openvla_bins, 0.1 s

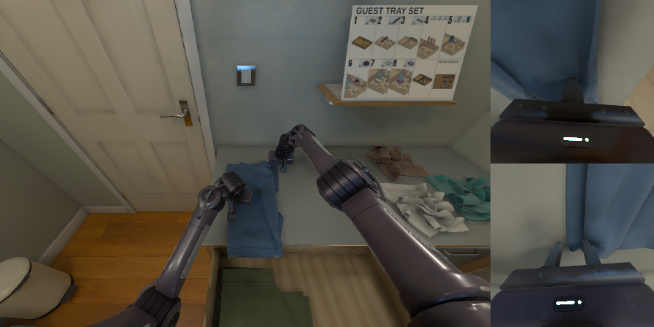R 162 17 849, -3 47 88, -100 -2 -3, 40. L -26 161 698, 7 45 89, -98 -14 15, 0. Base. Head 0 43. Camera 1414, 0 -73 -68

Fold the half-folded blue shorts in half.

128 128 129 128 128 128 93 128 128 128 128 128 128 1 128 128 128 128 128
